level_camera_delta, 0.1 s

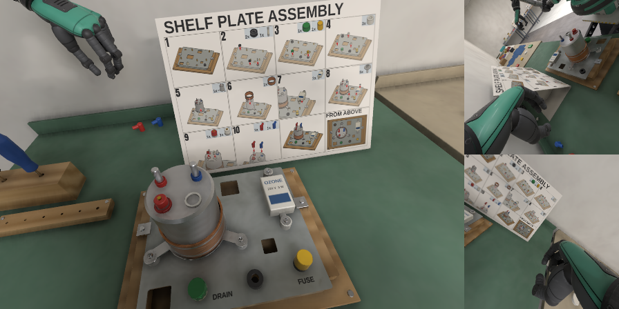R 410 140 144, 0 100 1, -8 -1 100, 10, tips 18 29 107, 17 65 108, 6 44 74, -10 40 66, -22 39 59. L -295 165 435, 4 99 11, -97 1 23, 28, tips 15 -25 124, 24 -69 125, 6 -69 125, -10 -40 66, -21 -40 59. Base. Head 16 34. Camera 417, -4 72 69, 100 6 0

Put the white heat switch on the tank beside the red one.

R500500500500500500501t500500500i500499500m500500500r500500500l501501499 L498517545504492500499t500500500i500500500m500500500r500500500l500500500 B500500500 E500500
